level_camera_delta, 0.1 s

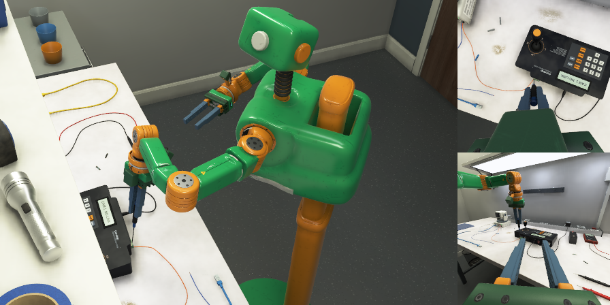R -56 1166 1396, -63 10 -77, -76 9 64, 35. L -194 1209 1081, -15 97 -20, -73 3 68, 12. Camera 1353, 3 68 74, 100 -4 0

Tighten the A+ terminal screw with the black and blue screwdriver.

R500500500 L498506498501498501488
